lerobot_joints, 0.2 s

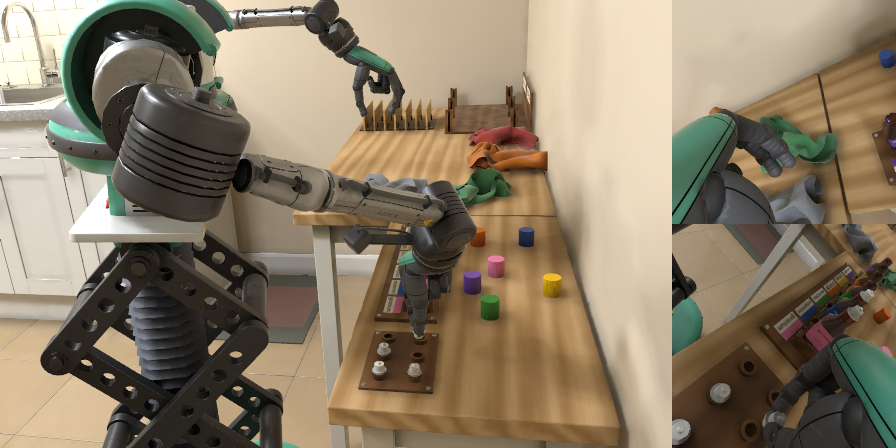R joints 78 80 -99 112 116 -51 -76, 361 -250 64, 0 1 -100, 1 100 1, 2, tips 15 34 124, 16 57 126, 7 44 65, -10 41 58, -21 41 52. L joints 77 100 -68 135 72 -61 42, 406 329 251, -1 -1 -100, -100 0 1, 43, tips 15 -18 125, 24 -76 126, 7 -76 125, -10 -40 66, -21 -39 60. Torso joints 264. Camera 199 -1050 524, 7 93 -35, 99 -10 -7
{"right_j1.pos": 78.1, "right_j2.pos": 79.9, "right_j3.pos": -99.0, "right_j4.pos": 111.9, "right_j5.pos": 116.2, "right_j6.pos": -50.6, "right_j7.pos": -76.1, "right_grip.pos": 2, "right_thumb_x.pos": 15.0, "right_thumb_y.pos": 34.2, "right_thumb_z.pos": 124.2, "right_index_x.pos": 15.8, "right_index_y.pos": 57.4, "right_index_z.pos": 125.8, "right_middle_x.pos": 6.6, "right_middle_y.pos": 44.3, "right_middle_z.pos": 65.2, "right_ring_x.pos": -9.6, "right_ring_y.pos": 40.6, "right_ring_z.pos": 58.2, "right_little_x.pos": -21.3, "right_little_y.pos": 41.0, "right_little_z.pos": 52.5, "left_j1.pos": 77.3, "left_j2.pos": 100.4, "left_j3.pos": -67.7, "left_j4.pos": 135.3, "left_j5.pos": 72.2, "left_j6.pos": -61.0, "left_j7.pos": 41.8, "left_grip.pos": 45, "left_thumb_x.pos": 14.8, "left_thumb_y.pos": -17.7, "left_thumb_z.pos": 124.6, "left_index_x.pos": 23.6, "left_index_y.pos": -76.0, "left_index_z.pos": 125.7, "left_middle_x.pos": 6.6, "left_middle_y.pos": -76.1, "left_middle_z.pos": 125.4, "left_ring_x.pos": -9.9, "left_ring_y.pos": -40.2, "left_ring_z.pos": 66.2, "left_little_x.pos": -21.1, "left_little_y.pos": -38.9, "left_little_z.pos": 59.6, "t1.pos": 263.7}

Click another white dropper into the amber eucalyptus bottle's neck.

{"right_j1.pos": 81.8, "right_j2.pos": 79.0, "right_j3.pos": -95.5, "right_j4.pos": 116.4, "right_j5.pos": 114.2, "right_j6.pos": -54.2, "right_j7.pos": -66.6, "right_grip.pos": 0, "right_thumb_x.pos": 16.0, "right_thumb_y.pos": 41.3, "right_thumb_z.pos": 122.1, "right_index_x.pos": 16.8, "right_index_y.pos": 50.2, "right_index_z.pos": 123.6, "right_middle_x.pos": 6.5, "right_middle_y.pos": 44.1, "right_middle_z.pos": 64.5, "right_ring_x.pos": -10.6, "right_ring_y.pos": 42.6, "right_ring_z.pos": 57.2, "right_little_x.pos": -20.9, "right_little_y.pos": 41.2, "right_little_z.pos": 52.1, "left_j1.pos": 77.3, "left_j2.pos": 100.3, "left_j3.pos": -67.8, "left_j4.pos": 135.2, "left_j5.pos": 72.2, "left_j6.pos": -61.0, "left_j7.pos": 41.7, "left_grip.pos": 45, "left_thumb_x.pos": 14.7, "left_thumb_y.pos": -17.9, "left_thumb_z.pos": 124.6, "left_index_x.pos": 23.6, "left_index_y.pos": -76.6, "left_index_z.pos": 125.7, "left_middle_x.pos": 6.6, "left_middle_y.pos": -76.7, "left_middle_z.pos": 125.4, "left_ring_x.pos": -9.9, "left_ring_y.pos": -40.2, "left_ring_z.pos": 66.2, "left_little_x.pos": -21.3, "left_little_y.pos": -39.3, "left_little_z.pos": 59.2, "t1.pos": 263.8}
